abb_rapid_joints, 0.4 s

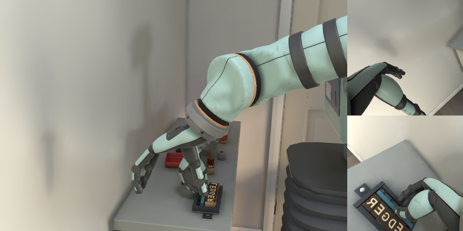R joints 65 15 -65 91 84 -114 117, 406 62 38, -40 -1 -92, 92 3 -40, 12, tips 13 26 104, 20 51 105, 5 51 105. L joints 44 123 -53 122 104 -37 37, 401 450 233, 0 0 -100, -100 0 0, 81, tips 13 10 103, 18 -89 104, 3 -90 105. Torso joints 270. Base. Camera 291 988 513, 19 -94 -28, -98 -20 0
T_ROB_R: MoveAbsJ [64.5,14.5,-65.2,90.9,83.5,-114.1,116.9], vmax, fine, tool0;
T_ROB_R: g_MoveTo 11.9;
T_ROB_R: Set_thumb [13.0,26.2,104.2];
T_ROB_R: Set_index [20.3,50.7,105.1];
T_ROB_R: Set_middle [4.8,50.8,105.0];
T_ROB_L: MoveAbsJ [44.4,123.3,-53.3,122.0,103.5,-37.4,36.7], vmax, fine, tool0;
T_ROB_L: g_MoveTo 80.6;
T_ROB_L: Set_thumb [12.7,10.3,103.3];
T_ROB_L: Set_index [17.8,-89.0,104.3];
T_ROB_L: Set_middle [3.4,-89.5,105.2];
Set_torso [269.7];
Set_base [0.0,0.0,0.0];

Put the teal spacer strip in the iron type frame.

T_ROB_R: MoveAbsJ [65.0,14.4,-64.6,90.0,85.5,-114.4,116.2], vmax, fine, tool0;
T_ROB_R: g_MoveTo 16.4;
T_ROB_R: Set_thumb [12.7,23.9,104.2];
T_ROB_R: Set_index [20.3,55.1,105.1];
T_ROB_R: Set_middle [5.8,54.7,105.1];
Set_base [-0.1,0.1,0.0];
